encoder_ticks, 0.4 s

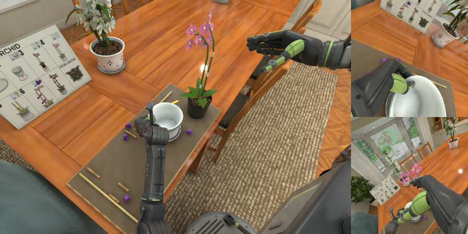R joints 14 129 29 131 92 -38 134, 404 -161 1270, 52 74 -43, 82 -57 1, 96, tips 15 -12 123, 21 106 124, 4 106 125, -13 107 122, -28 104 102. L joints 45 11 -39 85 16 -68 111, 650 20 870, 41 -73 -54, -69 -64 35, 1, tips 16 -37 124, 21 -51 125, 5 -54 125, -12 -54 121, -28 -50 109. Torso joints 343. Base. Camera 205 302 1573, 44 -42 -80, -62 -78 7
2203,3516,2375,3543,3091,1615,3574,96,15,-12,123,21,106,124,4,106,125,-13,107,122,-28,104,102,2557,2178,1606,3017,2231,1278,3316,1,16,-37,124,21,-51,125,5,-54,125,-12,-54,121,-28,-50,109,343,0,0,2048

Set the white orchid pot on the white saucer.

2203,3516,2374,3544,3090,1615,3576,96,15,-12,123,21,106,124,4,106,125,-13,107,122,-28,104,102,2600,2207,1608,3071,2278,1203,3325,24,16,-21,123,23,-70,125,5,-67,124,-12,-72,122,-28,-70,109,344,0,0,2048
